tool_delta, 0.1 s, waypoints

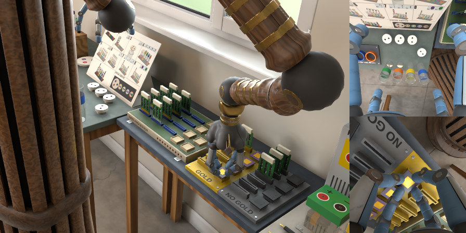R 195 768 1000, 0 100 0, -62 0 78, 26, tips 0 -22 177, 26 -1 178, 0 24 177, -23 0 178. L -259 495 1534, 0 100 3, 100 0 -7, 195, tips 0 110 179, 110 0 179, 0 -110 179, -110 0 179. Base. Camera 791, 2 50 86, 100 -5 0

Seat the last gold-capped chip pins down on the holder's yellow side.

R500500502500500501485t500504498i490501495m500491496r511501494 L499500500500500500500 B500500500
